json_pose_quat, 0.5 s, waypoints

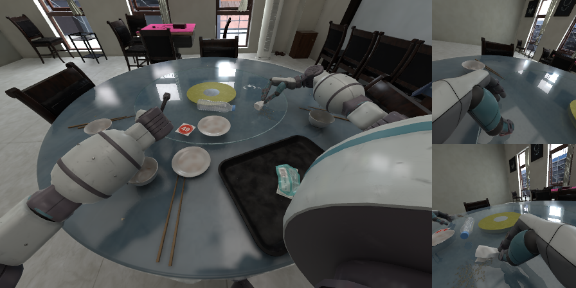R 530 -815 63, 22 66 -71, 97 -9 22, 0, tips 21 48 154, 30 63 155, 7 61 154. L 794 -304 63, 35 -62 -70, -89 -46 -4, 62, tips 21 -17 154, 30 -99 155, 6 -100 155. Camera 231 -60 479, 46 -52 -71, -75 -66 0
{"right": {"position": [0.530, -0.815, 0.063], "rotation": [0.171, -0.658, -0.651, -0.338], "gripper": 0.000, "thumb": [0.021, 0.048, 0.154], "index": [0.030, 0.063, 0.155], "middle": [0.007, 0.061, 0.154]}, "left": {"position": [0.794, -0.304, 0.063], "rotation": [0.184, 0.785, -0.485, 0.338], "gripper": 0.062, "thumb": [0.021, -0.017, 0.154], "index": [0.030, -0.099, 0.155], "middle": [0.006, -0.100, 0.155]}}

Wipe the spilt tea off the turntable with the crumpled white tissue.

{"right": {"position": [0.456, -0.811, 0.062], "rotation": [0.165, -0.660, -0.653, -0.333], "thumb": [0.025, 0.083, 0.139], "index": [0.028, 0.039, 0.144], "middle": [0.007, 0.053, 0.149]}, "left": {"position": [0.796, -0.304, 0.056], "rotation": [0.193, 0.788, -0.482, 0.331], "gripper": 0.063, "thumb": [0.021, -0.017, 0.153], "middle": [0.004, -0.101, 0.155]}}
